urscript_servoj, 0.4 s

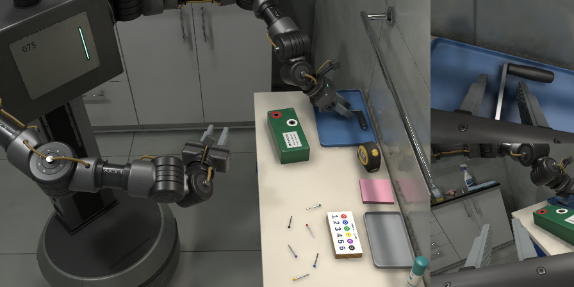R joints 73 -6 -81 45 -46 62 -141, 513 193 148, -51 86 -5, 86 51 -3, 28. L joints 83 64 -104 87 -41 -45 -33, 624 617 23, 57 51 -65, 70 -71 6, 42. Torso joints 649. Camera 1206 -396 961, -56 47 -68, 69 73 -7
servoj([1.2811, -0.0972, -1.4056, 0.7830, -0.8057, 1.0757, -2.4653]) # right
rq_move(189) # right
servoj([1.4410, 1.1105, -1.8236, 1.5100, -0.7137, -0.7932, -0.5780]) # left
rq_move(157) # left
set_torso([0.649])

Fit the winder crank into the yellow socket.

servoj([1.2812, -0.0973, -1.4061, 0.7822, -0.8055, 1.0767, -2.4654]) # right
servoj([1.4425, 1.1060, -1.8233, 1.5049, -0.7231, -0.7923, -0.5785]) # left
rq_move(250) # left
